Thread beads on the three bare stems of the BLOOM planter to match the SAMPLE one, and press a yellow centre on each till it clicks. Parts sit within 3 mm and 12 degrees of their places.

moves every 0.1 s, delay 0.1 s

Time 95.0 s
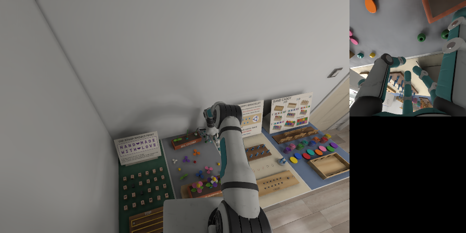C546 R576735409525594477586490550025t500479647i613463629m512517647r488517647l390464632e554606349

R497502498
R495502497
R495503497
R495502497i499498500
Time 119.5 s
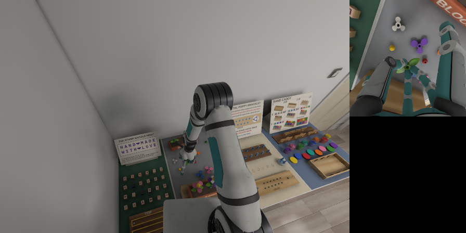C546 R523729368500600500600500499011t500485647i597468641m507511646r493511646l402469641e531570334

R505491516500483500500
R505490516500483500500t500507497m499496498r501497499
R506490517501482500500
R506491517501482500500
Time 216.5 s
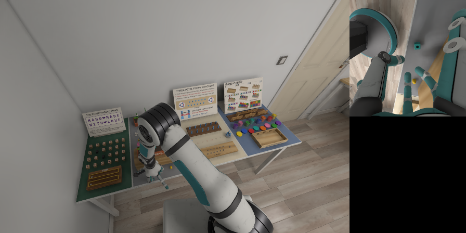C546 R466737343505600500544498590033t500476646i612464630m515521646r486520646l391465632e490579317

R477511503501498506500t500502499i498500502m499498499r502498499l499499499
R487514502t500500501i499500500m499499500r500500501l496499496
R495509501500500501500t500501500r501500500l496499496
Rt500503499i498501502m498498499r501498499l499500499
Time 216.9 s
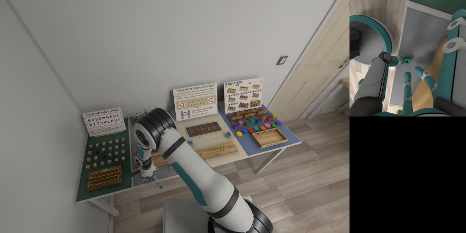C546 R459742344500600500542500591032t500476646i611464631m515520646r486520646l391465633e488585318

Rt500499500i502500499m500500501r500500501l496499496
Rt500499501r499501501l496499496
Rr499501501l496498496
R500499499
hold
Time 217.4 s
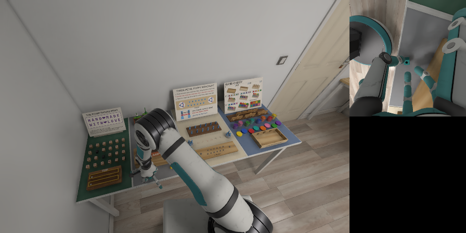C546 R459742344500600500543500590033t500476647i613464629m515520647r486520647l391465633e488585318

Rl496499496
R501499499500501500500
R501502499500506500500
R500505499500510500500
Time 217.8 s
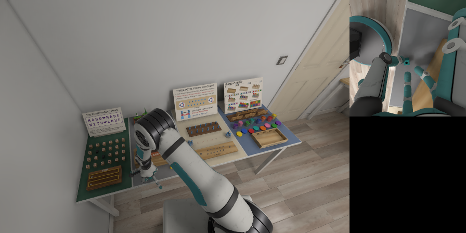C546 R459742344500600500543500590033t500476647i613464629m515520647r486520647l391464632e488585318

R500510499500507500500
R501512499
R501511499
R501508499
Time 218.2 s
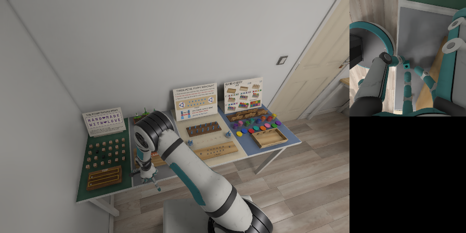C546 R459747344500600500552500586033t500476647i613464629m515520647r486520647l391465632e486590319

hold
hold
hold
hold
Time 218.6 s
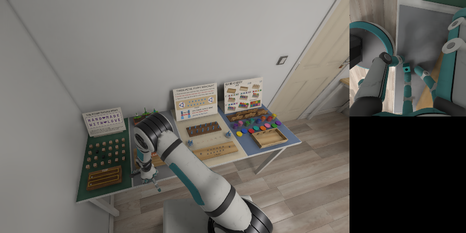C546 R459749344500600500552500586033t500476647i613464629m515520647r486520647l391465632e486591320

hold
Rt500504500m497496500r503497500
Rt500507500m495494500r505494500
Rt500510500m494491500r506492500
Rt500506499m496495499r503495499
Rt500506499m496495499r504495499
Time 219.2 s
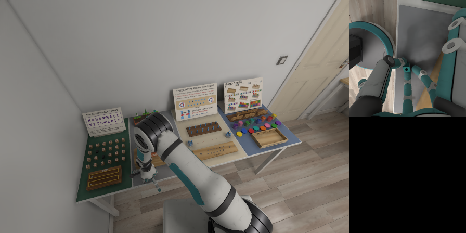C546 R459749344500600500552500586016t500485647i613464629m509513647r490513647l391465632e486591320

Rt500503498i499500500m498497498r502497498l497499497
Rt500504498i497501503m497496498r503496498l500499500
Ri495501504m498497498l502501502
Rt500505498i496501503r503495497l503501502
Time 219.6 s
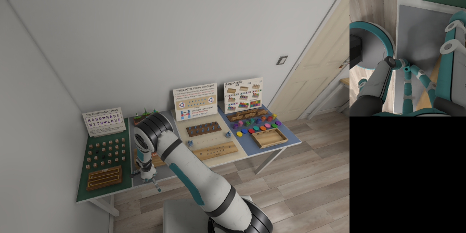C546 R459749344500600500552500586013t500485646i609465633m508511646r491513647l392464633e486591320

Ri496501503l503501503
R501493499i495502504
R501481499500501500500i494502504r503495498l504501503
R501466500
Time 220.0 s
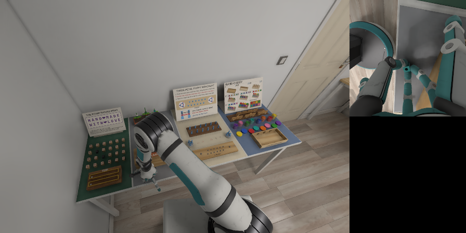C546 R459745344500600500552500585012t500486647i603467637m508511646r491513647l395466636e487587319

R501454500500502500500i496501502m497498499
R501447500500503500500i497501502r503495497l502501501
R501445501
R501446503500502500500l502501501
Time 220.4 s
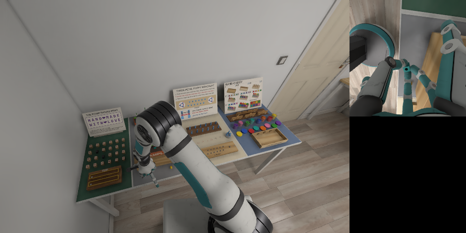C546 R459723345500600500554500584012t500486647i599468640m508511647r491513647l399467639e494570312

R501446504500503500500l504501502
R502446505
R502446506499502499500
R501447508499503499500
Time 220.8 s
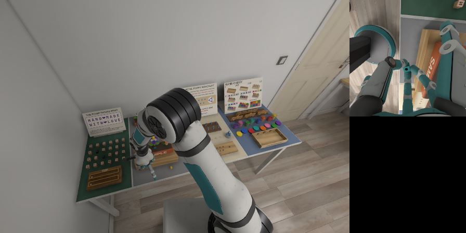C546 R459702347499600500557500582012t500486647i598468640m508511647r491513647l402468640e501558307

R501447511500503500500
R502448515500502500500
R502450519500502499500
R502459522500502499500
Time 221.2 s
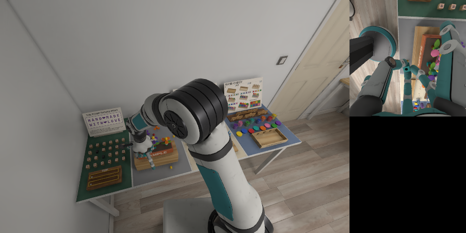C546 R459677354500600500561500580012t500486647i598468640m508511647r491513647l403468640e513547299

R502472522500502500500
R502484516
R502493507
hold
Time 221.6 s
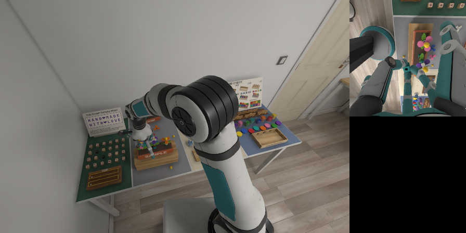C546 R460669361500600500562500579012t500486647i598468640m508511647r491513647l403468640e515546299

hold
hold
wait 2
B504501500
B512504500
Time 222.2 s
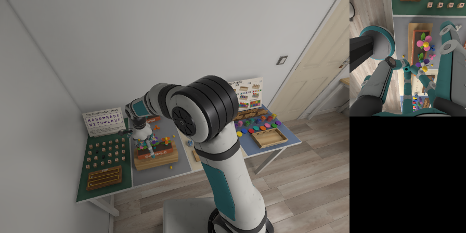C546 R460669361500600500562500579012t500486647i598468640m508511647r491513647l403468640e515546300

B520507500
B528509500
B534511499
B540513499
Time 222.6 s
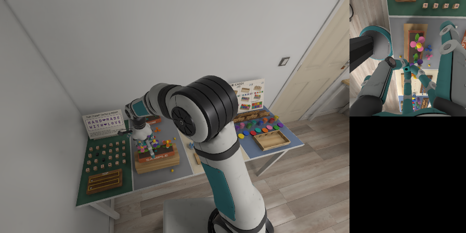C546 R459669362500600500562500579012t500486647i598468640m508511647r491513647l403468640e514546302

B544515500
B548516500
B550516499
B550516499
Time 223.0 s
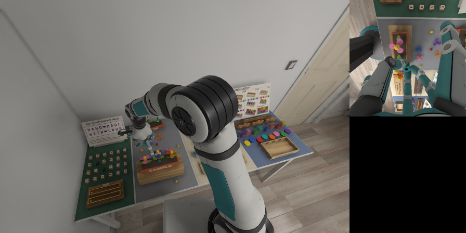C546 R460669361500600500562500579012t500486647i598468640m508511647r491513647l403468640e514546302

B549516499
B547516499
Rt500504498m497499499r504494497 B543515500
B538513500
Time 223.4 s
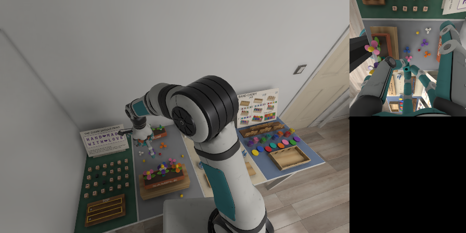C546 R460669361500600500562500579012t500486647i598468640m508511647r491512647l403468640e514546301

B533511500
B526508499
B518506499
B510503500
